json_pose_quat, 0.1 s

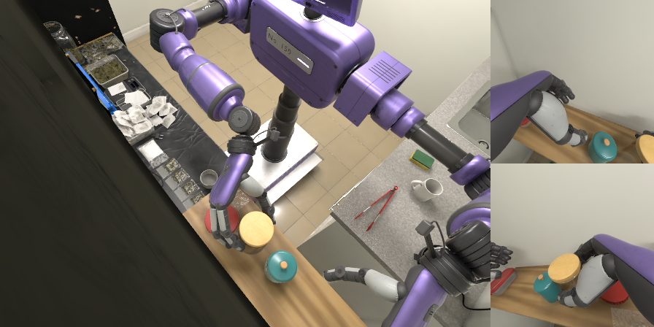R 735 444 474, 6 82 -57, 100 -7 1, 96, tips 27 20 218, 37 142 219, 7 143 219, -22 135 213, -48 139 191. L 733 713 568, 39 -51 -76, -79 -61 0, 112, tips 26 -13 218, 37 -151 220, 7 -151 219, -22 -152 213, -49 -156 191. Camera 911 526 1290, -34 -30 -89, -75 66 6
{"right": {"position": [0.735, 0.444, 0.474], "rotation": [0.312, -0.647, -0.607, -0.340], "gripper": 0.096, "thumb": [0.027, 0.020, 0.218], "index": [0.037, 0.142, 0.219], "middle": [0.007, 0.143, 0.219], "ring": [-0.022, 0.135, 0.213], "little": [-0.048, 0.139, 0.191]}, "left": {"position": [0.733, 0.713, 0.568], "rotation": [0.151, 0.842, -0.416, 0.309], "gripper": 0.112, "thumb": [0.026, -0.013, 0.218], "index": [0.037, -0.151, 0.220], "middle": [0.007, -0.151, 0.219], "ring": [-0.022, -0.152, 0.213], "little": [-0.049, -0.156, 0.191]}}

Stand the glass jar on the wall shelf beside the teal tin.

{"right": {"position": [0.735, 0.440, 0.475], "rotation": [0.313, -0.648, -0.606, -0.339], "gripper": 0.108, "thumb": [0.026, 0.012, 0.218], "index": [0.037, 0.150, 0.219], "middle": [0.007, 0.151, 0.219], "ring": [-0.022, 0.148, 0.213], "little": [-0.048, 0.152, 0.191]}, "left": {"thumb": [0.026, -0.012, 0.218], "little": [-0.048, -0.155, 0.191]}}
